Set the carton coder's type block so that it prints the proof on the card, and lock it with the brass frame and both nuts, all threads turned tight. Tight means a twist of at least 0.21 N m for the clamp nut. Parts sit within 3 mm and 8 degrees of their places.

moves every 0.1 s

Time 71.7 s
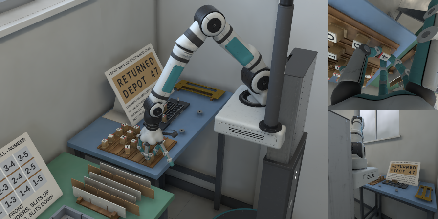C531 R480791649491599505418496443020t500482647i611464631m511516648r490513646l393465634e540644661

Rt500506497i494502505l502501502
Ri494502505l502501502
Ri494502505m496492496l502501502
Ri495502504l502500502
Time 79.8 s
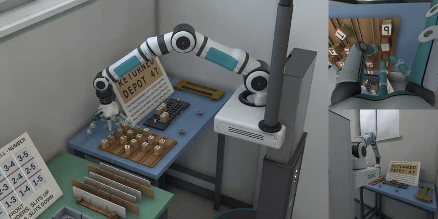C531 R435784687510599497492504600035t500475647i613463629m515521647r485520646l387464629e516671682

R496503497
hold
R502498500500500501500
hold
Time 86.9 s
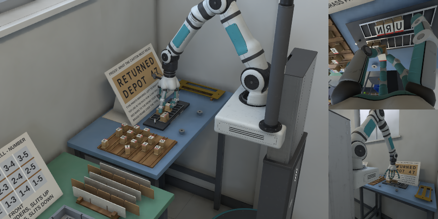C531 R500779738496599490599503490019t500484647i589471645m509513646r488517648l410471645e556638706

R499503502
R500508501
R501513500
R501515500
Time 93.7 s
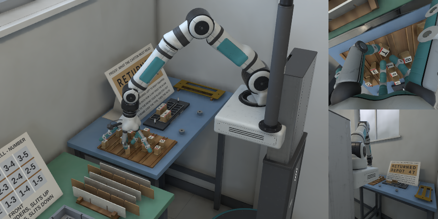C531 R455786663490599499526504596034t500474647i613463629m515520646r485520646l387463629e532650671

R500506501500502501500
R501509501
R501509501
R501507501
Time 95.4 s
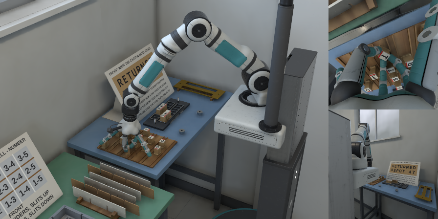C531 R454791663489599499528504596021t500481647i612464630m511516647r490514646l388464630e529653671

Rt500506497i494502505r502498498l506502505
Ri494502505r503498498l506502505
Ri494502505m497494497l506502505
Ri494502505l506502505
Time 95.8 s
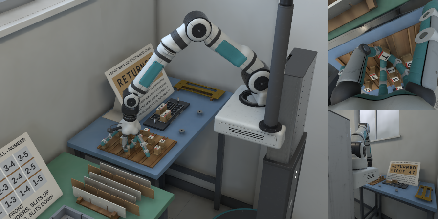C531 R454791663489599499528504596021t500482646i605466636m511516647r490514646l395466636e529653671

Rl506502504
Ri498501501m496494497l506502504
R501497501t500506497l505501503
R501489501m496493496l506502504
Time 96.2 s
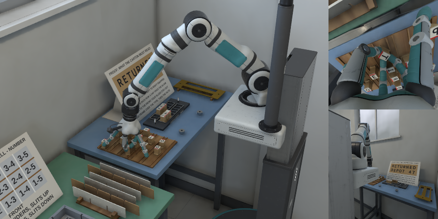C531 R454791663490599499528504596021t500482646i599468641m511516647r490514646l402468641e529653671

R502478501i502499499
R504468506500498500500r503498498l504501502
R508466514500495500500i502499498
R514477529500491500500t500507497l502501501
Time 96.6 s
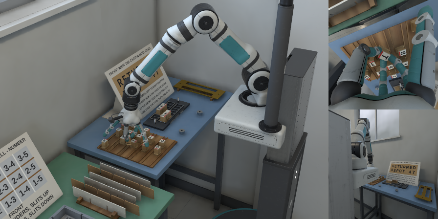C531 R456778668489599498523504597020t500482646i600468640m512515647r490514646l407470643e536646673

R519491541500488500500i498501501l503501501
R522498546500488500500i495502503m495492496r503498499
R522499546500488500500i494502503l503501501
R522499546500487500500
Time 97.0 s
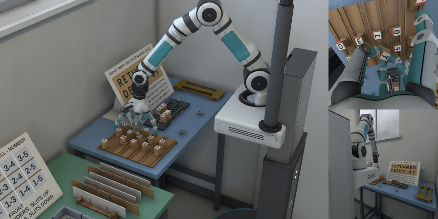C531 R465777687489599496504505600020t500482646i595469643m512516647r490514646l410471645e542641681

R522499546500487500500i496501502
R522499546500487500500i495501502
R522499547501488499500
R522499547501488499500
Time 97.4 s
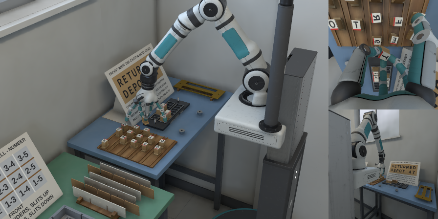C531 R474777707491599494485504599020t500482646i590471645m512516647r490514646l411471645e546640691

R522499546500487500500
R522499546500487500500
R522499546501487500500
R522500546501487500500
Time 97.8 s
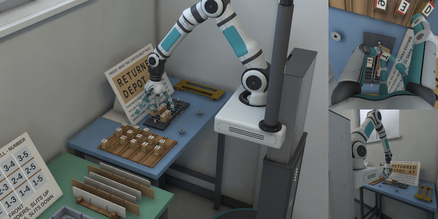C531 R484777727492599492466505594020t500482646i589471645m512516647r490514646l411471645e549640700

R522500546501488500500
R522499546500488500500
R522499546500487500500
R520500544501488500500
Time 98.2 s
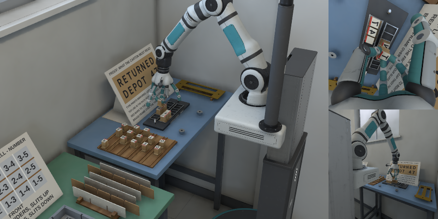C531 R493777748493599491449505586020t500482646i589471645m512516647r490514646l411471645e552641709

R519502540501489499500
R515504530501492499500
R510506521501496500500m494491495
R506504510
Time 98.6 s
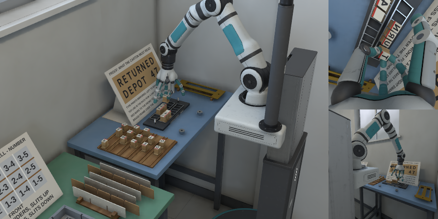C531 R498780759494599491441504580020t500482647i589471645m512516647r490514646l411471645e553644716

hold
hold
hold
R500499500
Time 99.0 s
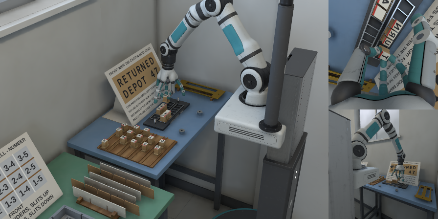C531 R498780760494599491441504580020t500482647i589471645m512515647r490514646l411471645e553644716

hold
R501503501498499502500
R502508501497499503500
R502513501497499503500r503499499
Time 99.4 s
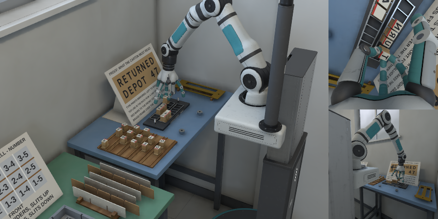C531 R498782760492599488440505580020t500482647i589471645m512515647r490514646l411471645e553645718

R501515500
R501513499500500500500
R502509499
R502507499
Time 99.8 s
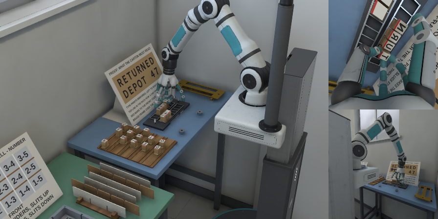C531 R498788760492599488440505580020t500482647i589471645m512515647r490514646l411471645e551648721

R501506500
R501504500
R501503500
hold
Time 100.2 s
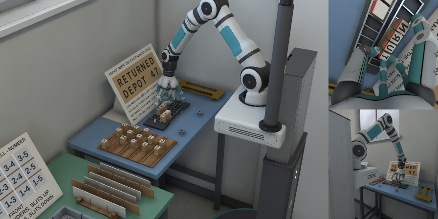C531 R498790760492599488440505579020t500482647i589471645m512515647r490514646l411471645e550650721

hold
hold
Rt500504498m497496497r501500499
Rt500499500m500499500r500499500
Rm500501500r500501500
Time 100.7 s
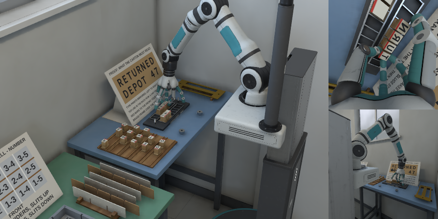C531 R498790760492599488440505580022t500481647i589471645m512516647r490514646l411471645e550650722

Rt500499500m500501500r500501500
Rm500501500r499502500
Rt500499500m501501500
Rt500495499i502500499m503503499r497504500l498499499
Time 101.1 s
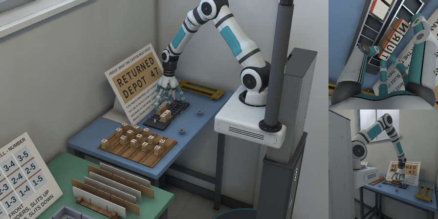C531 R498790760492599488440505580025t500479647i589471645m513517647r489516646l411471645e550650721

Ri511497494r496504500l489496494
Rt500496500i513496492l484495491
Ri516495490r498502500l485495490
Ri513496491m500501500l488496491
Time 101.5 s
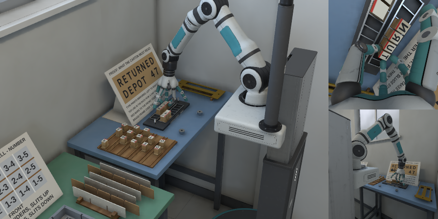C531 R498790760492599488440505580034t500475647i604466636m515520646r486519646l395466636e550650722

Ri510497492l491497493
R501494499i506498495
R501483499i504499497
R495477491500495500500l499500499
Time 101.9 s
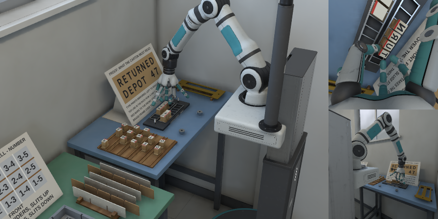C531 R498785759492599488439505579034t500474647i613463629m515520646r486520646l389464631e552648720

R485481478500486500500
R476489465499480500500
R471495458499477500500l498499498
R471498455499476500500
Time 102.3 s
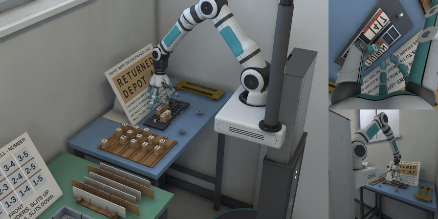C531 R487781744496599485418505557034t500474647i613464629m515520646r486520646l388464630e548646713

R471498455499477500500
R471497455499478500500l499500499
R472496455499479500500
R473496454499480500500
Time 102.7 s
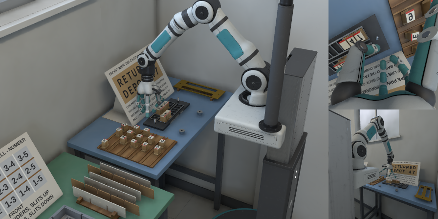C531 R475780724502599484404506527034t500474647i613464629m515520646r486520646l388464630e541647704

R473497454499480500500
R472497454499481500500l498499498
R472497455499483500500
R472498456499483500500
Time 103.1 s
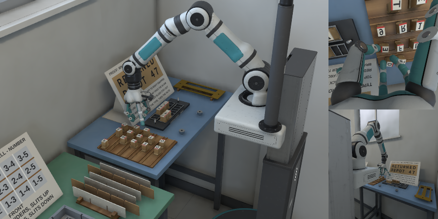C531 R462780704507599485400507499034t500474647i613464629m515520646r486520646l387463629e533651695

R470498456499483500500l499500499
R468500461499482500500
R465503468499478500500
R468507488499478500500
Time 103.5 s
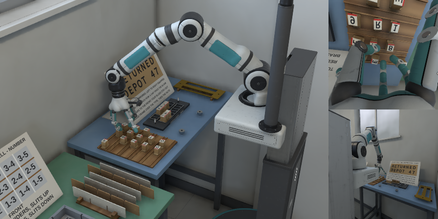C531 R447781688513598487405508469034t500475647i613464629m515520646r486520646l387463629e524659687

R476511515499480500500
R486511531499486501500
R494508529499493501500
R498504518
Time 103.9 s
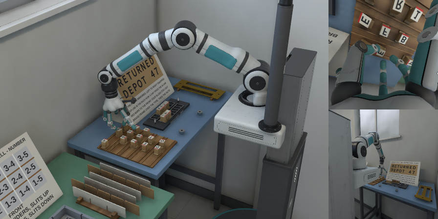C531 R441785699515598488412508453034t500475647i613464629m515520646r486520646l387463629e518670690

R500502508
hold
hold
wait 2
R502503501500499500500
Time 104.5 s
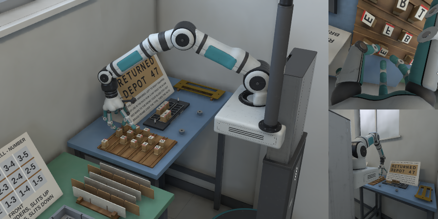C531 R441786700515598488412507453034t500475647i613464629m515520646r486520646l387463629e518671691

R502507501
R502510501
R502510500
R502508500
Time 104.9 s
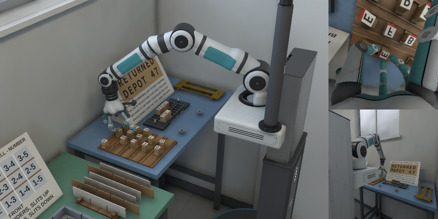C531 R441789700515598488412508452034t500475647i613464629m515520646r486520646l387463629e517673692

R501504500t500502500m499499500
Rt500505500m497496500r502497500
Rt500505500
Rt500505500m497496500r503497500
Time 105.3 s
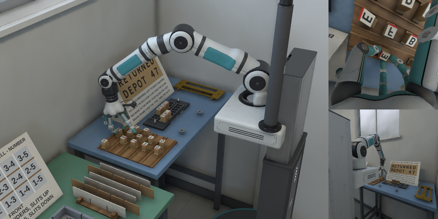C531 R441791700515598488412508452028t500479647i613464629m513518647r487518646l387463629e516674692

Rt500505500m497496500r503497500
Rt500505500m497496500r503497500
Rt500500499m500500499r502496500
Rt500499499m500500499r503496500
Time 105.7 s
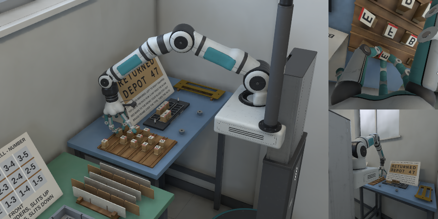C531 R441791700515598488412508452023t500481648i613464629m512517648r489515647l387463629e516674692

Rt500505498m497496498r501499499l501500501
Rt500510497i497501502m495493497r502498498l504501504
Rt500508497i494502505m496494497r501499498l506502505
Ri494502505m497493497l507502506
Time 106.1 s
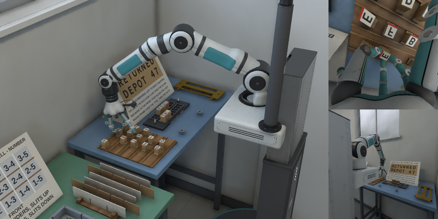C531 R441791700515598488412508452020t500483647i610465632m511517647r490514646l390464632e516674692

Ri494502505l506502505
Ri494502505m497492497l506502505
Ri494502505l506502505
Ri494502504r502499499l504501503
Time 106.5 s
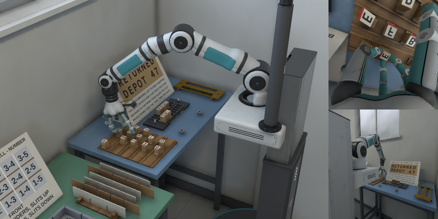C531 R441791700515598488412508452020t500483647i603467638m511517647r490513645l397467638e516674692

R502498501l501500501
R502489501
R502478499i497501502m496492496
R503468492500502500500
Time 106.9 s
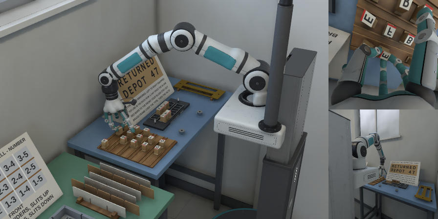C531 R441787700515598488412507452020t500483647i598468641m512517648r491513645l399467639e518671691

R506465485500504499500
R516470481500511499500
R526479483500518500500m496491496r501500500
R533487503500522500500t500506497m496491495
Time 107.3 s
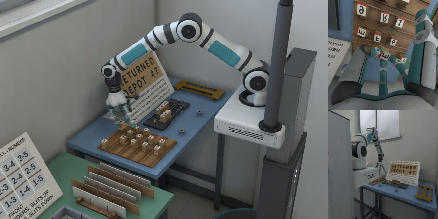C531 R447775693513598486406508467020t500483647i596469642m512517648r491514645l398467639e525659688

R536493526500524500500t500507497i499500500m495490495r502499499
R536497539500523500500i498500501l501501501
R533499542499521500500i497500501
R532500542500520500500t500508496i497501502l502501501
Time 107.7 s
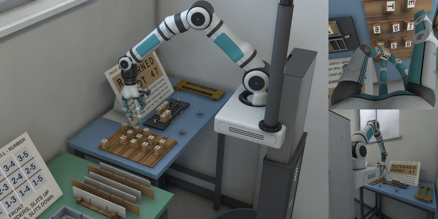C531 R462773706507598482400508501020t500483647i594469643m512516647r491513645l399467639e535649695

R531500542500520500500i497501501
R530500542500520500500i497501501
R530501543500519499500l504501502
R530502543501519499500i498501501l505501503
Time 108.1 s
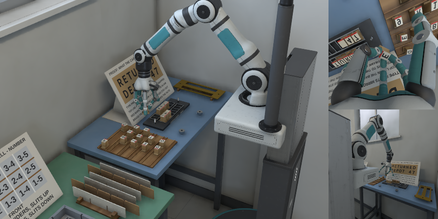C531 R474774725502598481405508530020t500483647i590470644m512516648r491513645l401468640e543645703

R531502543501519500500r502500500l506502503
R530501543500519500500
R530501543500519500500l503501502
R529501543501519500500l504501502
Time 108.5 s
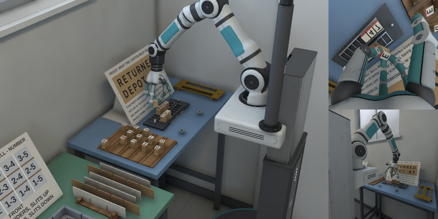C531 R487775744496598481418508557020t500483647i589471645m512516648r491514646l407470644e549644711

R529501543501518500500
R528501540500517499500r501499499l501500500
R525503536500516499500l501500500
R518507525501511500500
